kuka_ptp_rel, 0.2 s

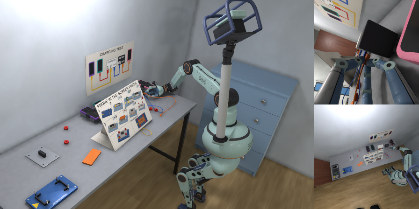R joints 25 65 75 91 90 38, 594 -32 45, 43 90 -7, -14 -1 -99, 3, tips 0 -12 146, 3 6 143, -8 7 145. Torso joints 229. Base. Camera -389 1551 1072, 41 -75 -51, -84 -54 11

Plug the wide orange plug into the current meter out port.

PTP_REL {A1 -0.01, A2 -0.12, A3 0.31, A4 0.09, A5 -0.29, A6 -0.19}
GRIP(20.8)
SET_thumb({thumb_x -1.0, thumb_y 0.2, thumb_z -0.1})
SET_index({index_x 1.5, index_y -0.4, index_z 0.7})
